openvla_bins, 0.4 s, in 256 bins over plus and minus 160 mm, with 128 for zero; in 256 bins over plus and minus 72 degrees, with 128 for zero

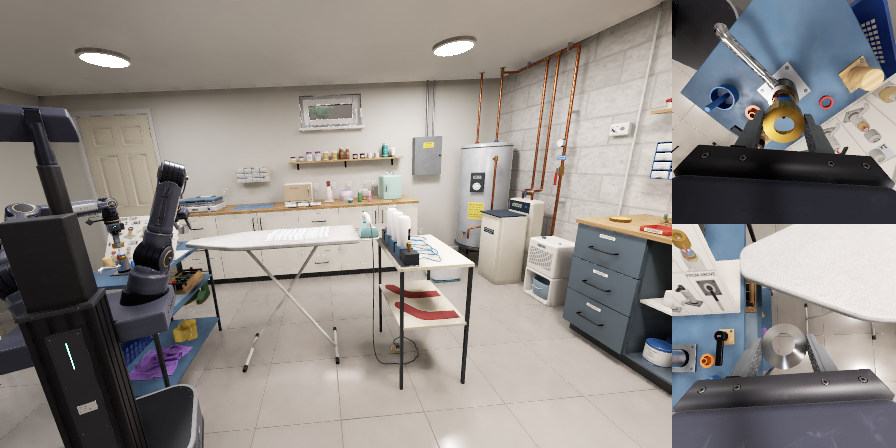R -843 15 1444, -1 72 70, 99 -7 9, 57. L -1187 112 1420, 6 97 24, -73 -12 67, 51. Base. Camera 543, -5 -97 -23

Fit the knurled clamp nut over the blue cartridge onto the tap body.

128 128 128 128 128 128 121 129 138 130 128 128 128 105 128 128 128
